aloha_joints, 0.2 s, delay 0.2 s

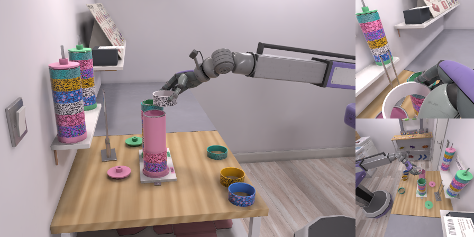R joints -10 99 267 -42 -59 113, 955 55 299, 71 16 -69, 21 -98 0, 82, tips 15 -1 122, 21 97 121, 4 95 123, -13 92 120, -28 92 103. Torso joints 593. Base. Camera 1069 1163 611, -13 -93 -34, -99 14 0
[-0.176, 1.724, 0.267, -0.740, -1.030, 1.977, 0.88, 0.015, -0.001, 0.122, 0.021, 0.097, 0.121, 0.004, 0.095, 0.123, -0.013, 0.092, 0.120, -0.028, 0.092, 0.103, 0.593, 0.000, 0.000, 0.000]

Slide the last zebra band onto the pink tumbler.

[-0.204, 1.706, 0.308, -0.763, -1.025, 2.014, 0.72, 0.016, 0.013, 0.123, 0.020, 0.086, 0.123, 0.004, 0.093, 0.123, -0.013, 0.093, 0.120, -0.028, 0.092, 0.103, 0.593, 0.000, 0.000, 0.000]
